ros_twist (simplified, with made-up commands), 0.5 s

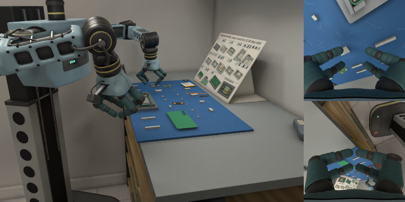R 418 -320 139, 7 33 -94, -98 19 0, 4, tips 19 -10 109, 19 10 109, -19 9 109, -19 -10 109. L 342 289 46, -1 13 -99, -100 8 2, 40, tips 19 28 113, 19 -29 113, -19 -28 113, -19 28 113. Base. Camera 651 -918 401, -23 91 -33, 97 24 -1

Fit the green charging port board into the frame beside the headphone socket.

right_twist: {linear: {x: 0.000, y: 0.001, z: 0.000}, angular: {x: 0.00, y: 0.00, z: 0.00}}
right_gripper: {position: 0.004}
right_thumb: {thumb_x: 0.000, thumb_y: 0.000, thumb_z: 0.000}
right_index: {index_x: 0.000, index_y: 0.000, index_z: 0.000}
right_middle: {middle_x: 0.000, middle_y: 0.000, middle_z: 0.000}
right_ring: {ring_x: 0.000, ring_y: 0.000, ring_z: 0.000}
left_twist: {linear: {x: 0.022, y: 0.088, z: 0.000}, angular: {x: 0.09, y: 0.02, z: 0.70}}
left_gripper: {position: 0.040}
left_thumb: {thumb_x: 0.000, thumb_y: 0.000, thumb_z: 0.000}
left_index: {index_x: 0.000, index_y: 0.000, index_z: 0.000}
left_middle: {middle_x: 0.000, middle_y: 0.000, middle_z: 0.000}
left_ring: {ring_x: 0.000, ring_y: 0.000, ring_z: 0.000}
cmd_vel: {linear: {x: 0.000, y: 0.000}, angular: {z: 0.000}}
